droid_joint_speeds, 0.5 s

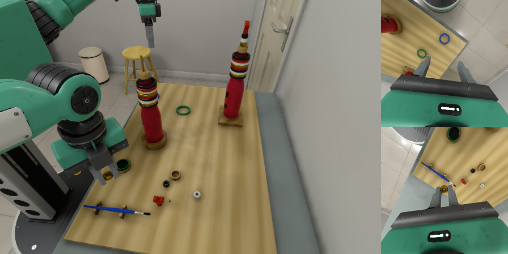R joints 122 53 -116 124 -75 80 -68, 468 -233 170, 1 1 -100, 73 68 1, 18. L joints 125 60 -105 120 113 -95 77, 456 282 261, -1 0 -100, -31 95 0, 70. Torso joints 550. Base. Camera 659 -464 542, -5 73 -69, 100 8 1

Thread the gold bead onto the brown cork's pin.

[0.11, -0.40, 0.24, -0.33, 0.35, 0.16, -0.26, 1.00, 0.00, 0.00, 0.00, 0.00, 0.00, 0.00, 0.00, 0.36, 0.000, 0.000, 0.000, 0.000]
